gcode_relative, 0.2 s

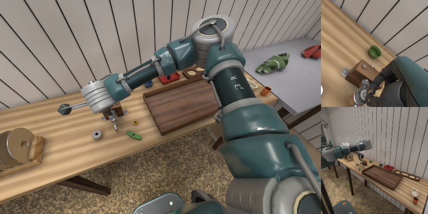R 513 55 121, 2 -1 -100, 100 3 2, 2, tips 16 34 124, 16 57 125, 7 45 64, -10 42 57, -22 41 52. Base. Head -21 52. Camera 124 -29 578, 57 -22 -79, -36 -93 0

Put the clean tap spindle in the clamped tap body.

G91 G1 X0.2 Y0.3 Z0.6 A0.0 B0.0 C0.0 S4.9
M100 (thumb) -0.2 -3.4 0.1
M100 (index) -1.0 2.5 -0.1
